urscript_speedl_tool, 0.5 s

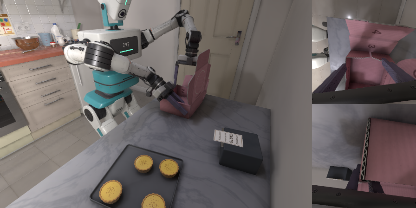R 141 404 634, 70 56 -44, 53 -1 85, 22. L 170 357 829, -10 98 -15, 96 5 -29, 117. Base. Camera 1242, 0 50 87, 100 1 0

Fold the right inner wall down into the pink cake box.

speedl(in_tool([0.000, 0.000, -0.001, 0.00, 0.00, 0.01]), a=5) # right
rq_move(255) # right
speedl(in_tool([0.000, 0.000, 0.000, 0.00, 0.00, 0.00]), a=5) # left
rq_move(22) # left
set_base([0.000, 0.000, 0.000])
